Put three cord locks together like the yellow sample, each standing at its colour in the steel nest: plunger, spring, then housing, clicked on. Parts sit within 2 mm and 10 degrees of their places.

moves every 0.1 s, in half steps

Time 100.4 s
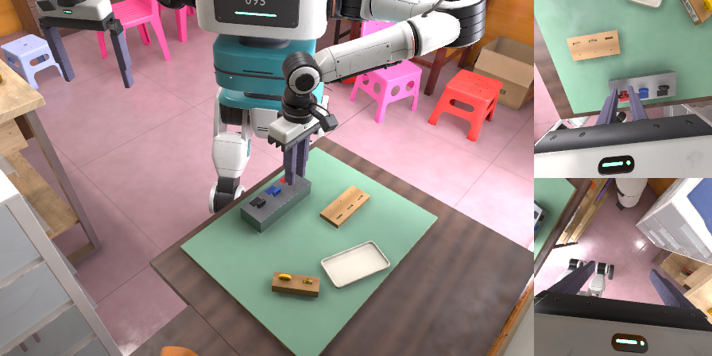C545 R411621446500600500402500519128e379553514 L518667418500600500430500428024e589582434

hold
L500502500
L500506500
L500510500
L500514500
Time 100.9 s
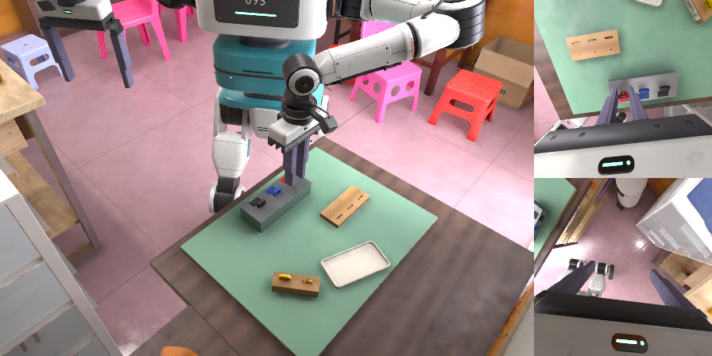C545 R411621446500600500402500519128e379553514 L518668418500600500430500429024e589582434

L501516498
L501516498
L500512500
L500510500
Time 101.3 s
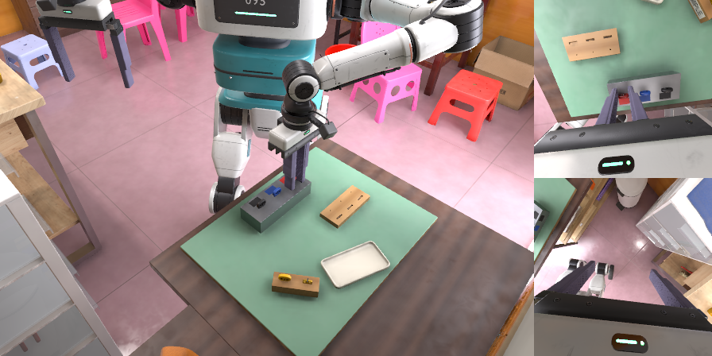C545 R411621446500600500402500519128e379553514 L518671418500600500430500429024e588584433

hold
hold
L502504501500500500510
L502504501500500500504
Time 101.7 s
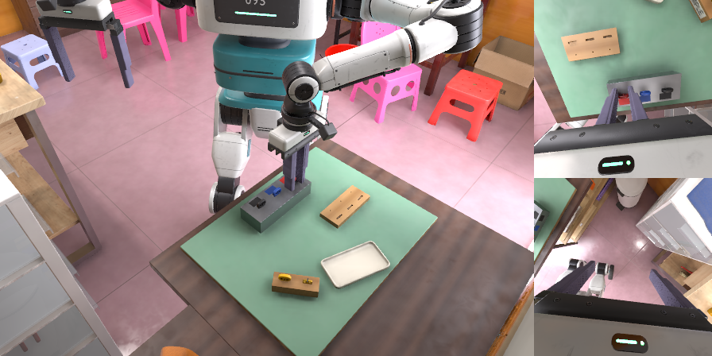C545 R411621446500600500402500519128e379553514 L518672418500600500430500429024e588584433

hold
hold
hold
L500500500
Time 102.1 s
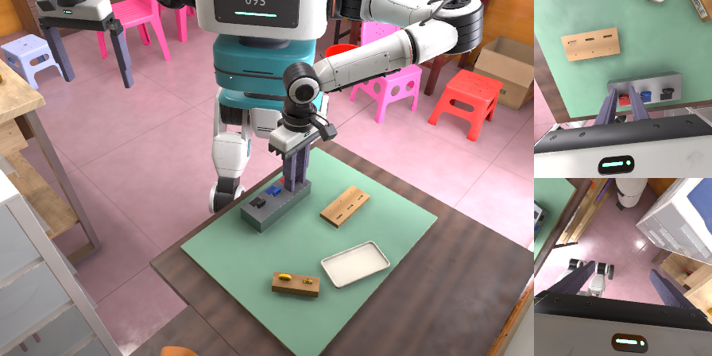C545 R411621446500600500402500519128e379553514 L518672418500600500430500429028e589584433

hold
hold
hold
L500472500
L499450502
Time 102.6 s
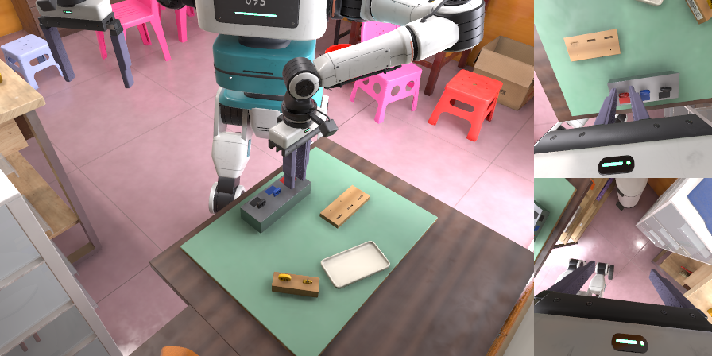C545 R411621446500600500402500519128e379553514 L518668418500600500430500429028e589583434

L494462506
L489488509
L491500508
hold
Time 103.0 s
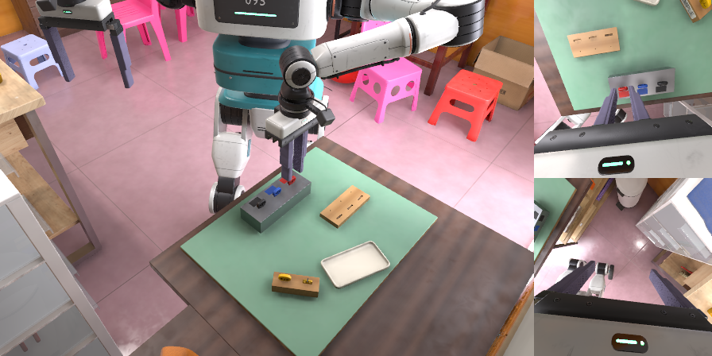C545 R411621446500600500402500519128e379553514 L516665419500600500430500428028e588581434

hold
L500500500500500500481
hold
hold
hold
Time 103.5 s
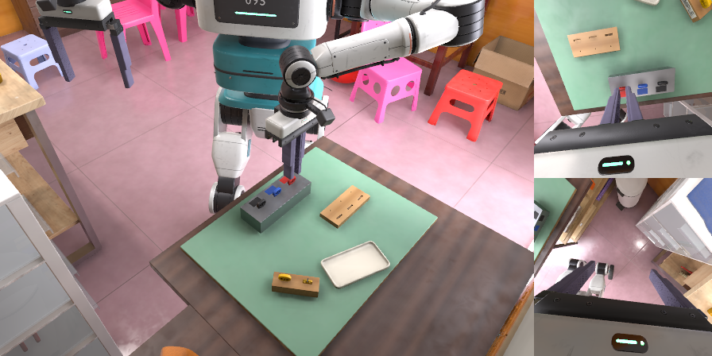C545 R411621446500600500402500519128e379553514 L516665419500600500430500428007e588581434

hold
hold
L500506500
L500528500
L500548500
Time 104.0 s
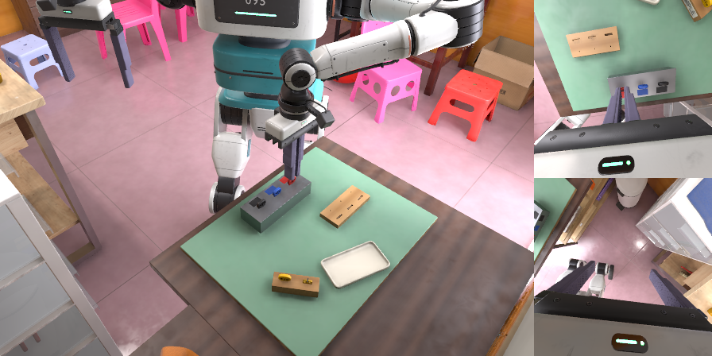C545 R411621446500600500402500519128e379553514 L516668419500600500430500429007e588582433

L500536500
hold
L504516501
L504500501e499492502
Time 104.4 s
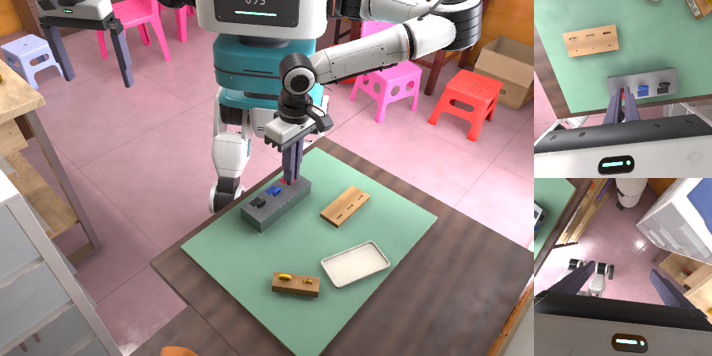C545 R411621446500600500402500519128e379553514 L516669419500600499430499429008e588583433

L504484501
L502472501
L500478500
L500492500
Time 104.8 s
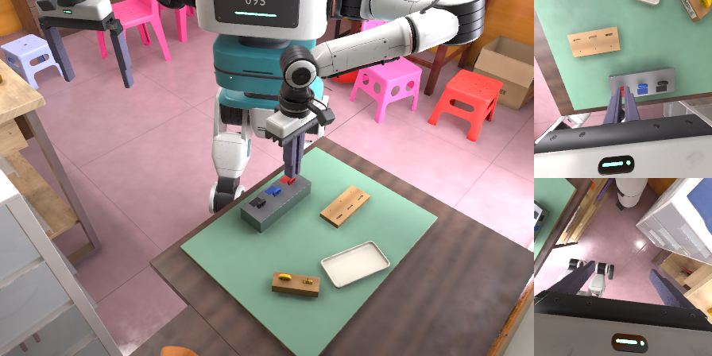C545 R411621446500600500402500519128e379553514 L516665420500600500430500428007e588581434

hold
hold
L500486500
L498468499500500500540
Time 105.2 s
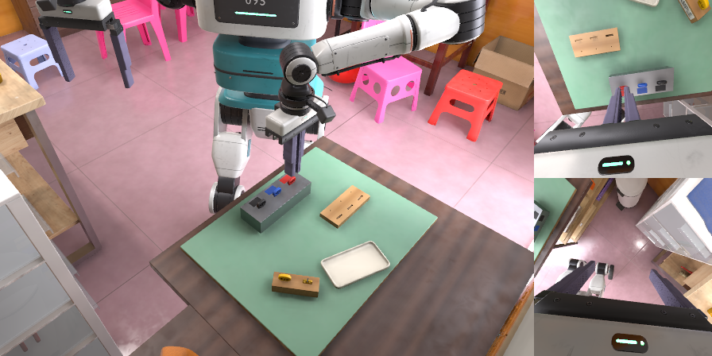C545 R411621446500600500402500519128e379553514 L516663419500600500430500428007e588580434

L498440499500500500540
L499416502500500500540
L497402503500500500540
L494404506502500501540e495454515
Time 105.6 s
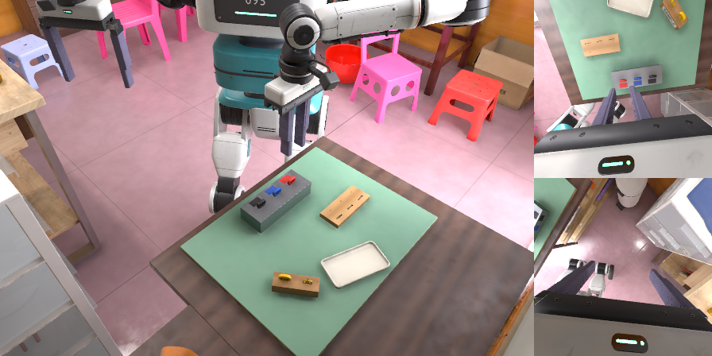C545 R411621446500600500402500519128e379553514 L516643420500600499430499428043e589573437

L487426513503500499540
L483452518501500498533
L481478519
L481494519
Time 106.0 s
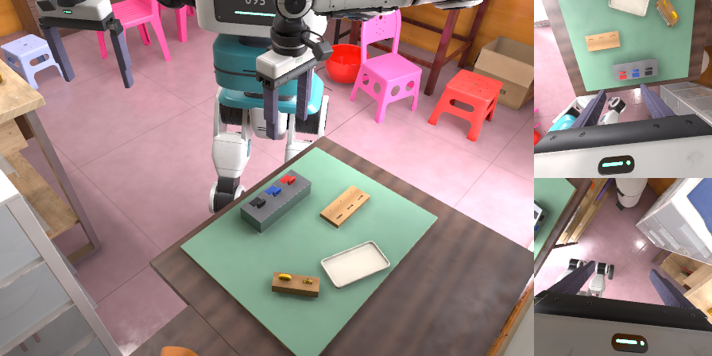C545 R411621446500600500402500519128e379553514 L512634423500600500430500429081e586567438

L487502513
hold
hold
hold
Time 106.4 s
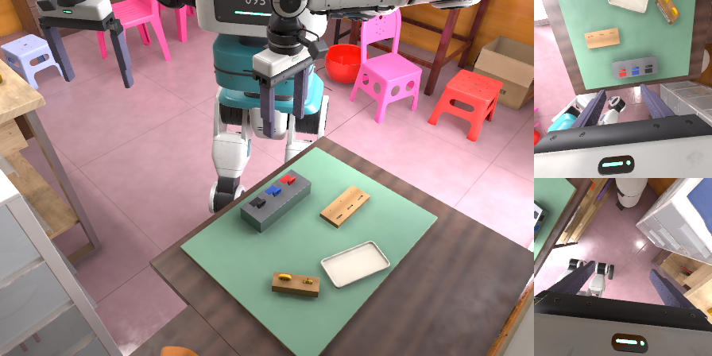C545 R411621446500600500402500519128e379553514 L511634425500600500430500429081e585566438

hold
hold
hold
hold
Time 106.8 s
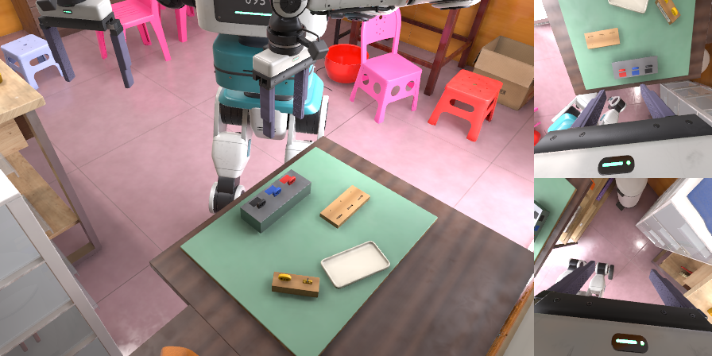C545 R411621446500600500402500519128e379553514 L511635425500600500430500429081e585567438

hold
hold
hold
hold
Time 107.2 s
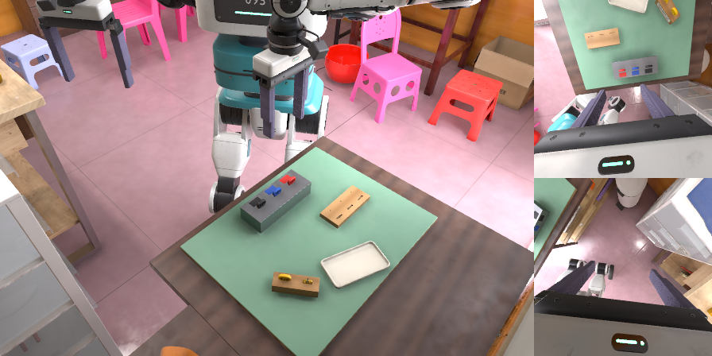C545 R411621446500600500402500519128e379553514 L511635425500600500430500428081e585567438

done
